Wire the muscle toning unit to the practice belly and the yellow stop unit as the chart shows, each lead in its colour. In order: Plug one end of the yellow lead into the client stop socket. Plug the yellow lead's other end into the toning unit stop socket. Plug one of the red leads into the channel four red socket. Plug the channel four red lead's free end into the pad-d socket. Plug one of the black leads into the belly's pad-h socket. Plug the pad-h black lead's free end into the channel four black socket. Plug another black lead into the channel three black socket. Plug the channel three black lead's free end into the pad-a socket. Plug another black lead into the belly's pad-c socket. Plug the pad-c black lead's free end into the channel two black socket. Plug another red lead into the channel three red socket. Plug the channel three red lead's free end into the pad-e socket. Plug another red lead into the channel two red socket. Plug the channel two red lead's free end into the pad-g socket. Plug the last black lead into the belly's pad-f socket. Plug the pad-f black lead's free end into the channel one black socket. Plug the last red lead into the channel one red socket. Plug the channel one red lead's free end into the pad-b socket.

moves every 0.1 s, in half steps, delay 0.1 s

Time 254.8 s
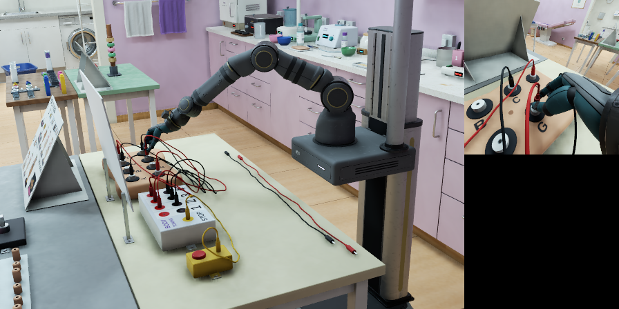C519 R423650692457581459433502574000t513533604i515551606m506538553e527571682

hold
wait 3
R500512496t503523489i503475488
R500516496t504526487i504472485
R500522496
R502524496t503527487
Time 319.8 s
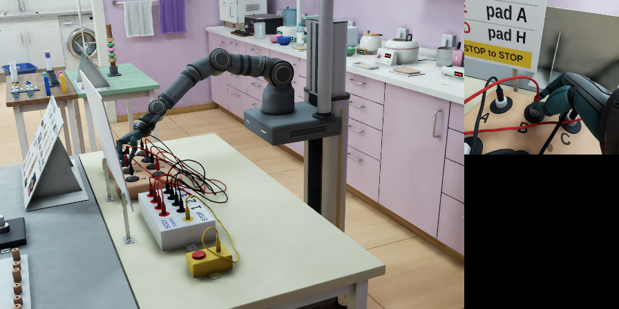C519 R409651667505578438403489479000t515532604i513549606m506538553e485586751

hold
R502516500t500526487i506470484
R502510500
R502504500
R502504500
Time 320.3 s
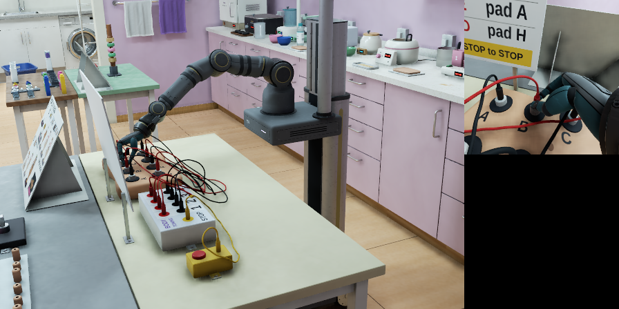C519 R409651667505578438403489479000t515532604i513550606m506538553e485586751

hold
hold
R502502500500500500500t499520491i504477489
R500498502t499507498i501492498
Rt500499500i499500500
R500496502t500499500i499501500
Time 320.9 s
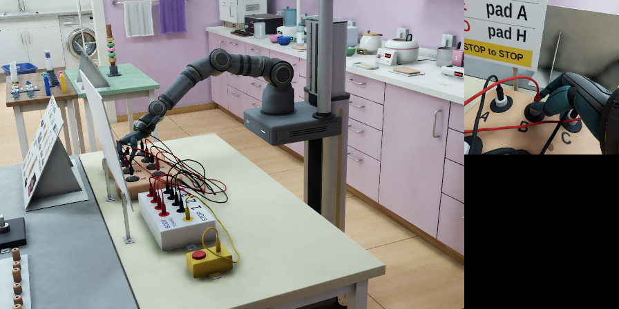C519 R409651667505579438403489479001t514531604i513551607m506538553e485586751

R500486506t500498500i500501500
R500470512498500500500t500498499i500501499
R499438522t500494500i500504499m500500501
R503408530t499489500i500510498m500500503
R515382537i500508499m500499504
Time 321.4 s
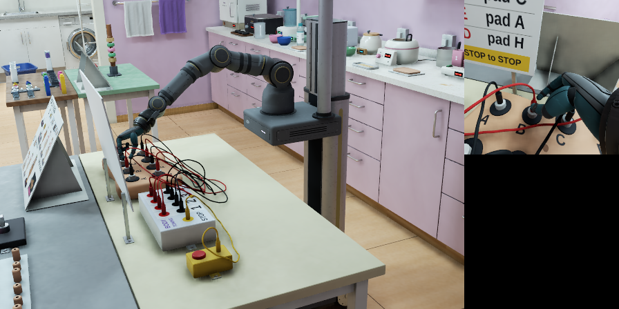C519 R409643670505578438403489479010t514525604i513556606m506538554e486580754

R528374543i500504500m500499506
R556382546m500499506
R582402551
R602432550m500500503
R608458548t499500500
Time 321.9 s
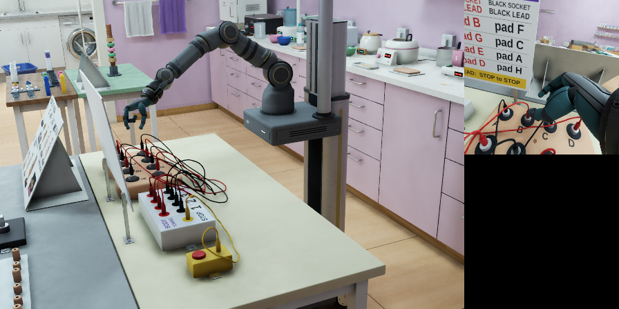C519 R418622678504578437403489479017t513519604i513561606m506536561e494562762

R593480537
R569492528
R537500515
R516500507
R504500502
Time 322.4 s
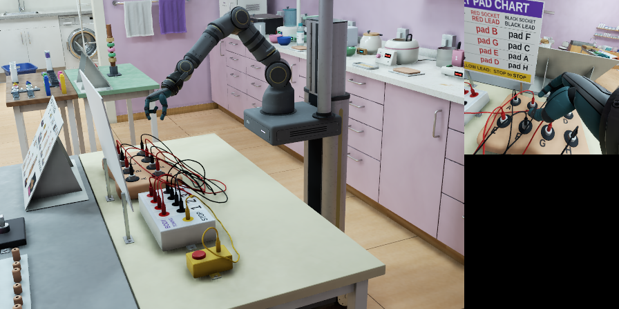C519 R434619685505578437403489479017t512519604i513561606m506536562e504550772

hold
hold
hold
hold
hold
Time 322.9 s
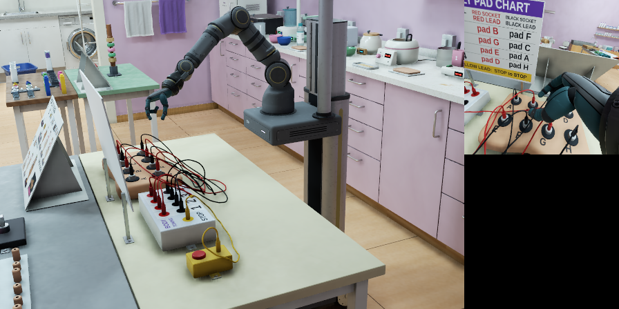C519 R434619685505578438403489479017t512519604i513561606m506536562e504550772

hold
hold
hold
hold
hold
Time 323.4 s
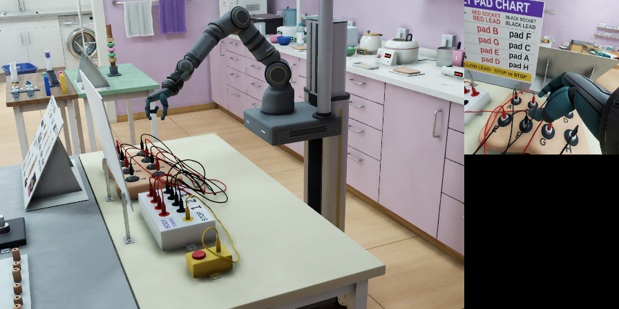C519 R434619685505578438403489479017t512519604i513561606m506536562e504550772

done
